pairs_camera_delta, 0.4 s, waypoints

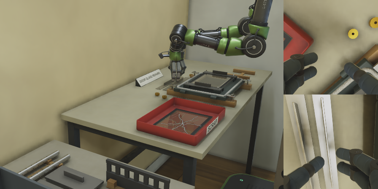R 219 -126 1986, 8 96 26, 85 7 -52, 17, tips 0 -18 145, 12 16 146, -12 16 146. L 167 -87 1657, -1 97 25, -9 -25 96, 39, tips 0 29 146, 12 -27 147, -12 -28 147. Base. Camera 578, 2 -95 -32

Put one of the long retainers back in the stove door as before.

R: position x=+2 y=+34 z=+15 grip=-1 thumb thumb_x=+0 thumb_y=+0 thumb_z=+0 index index_x=+0 index_y=-1 index_z=+0 middle middle_x=+0 middle_y=-1 middle_z=+0 | L: position x=+0 y=+0 z=+0 grip=-1 thumb thumb_x=+0 thumb_y=+0 thumb_z=+0 index index_x=+0 index_y=+0 index_z=+0 middle middle_x=+0 middle_y=+0 middle_z=+0 | base forward=+0 left=+0 turn_left=+0.0
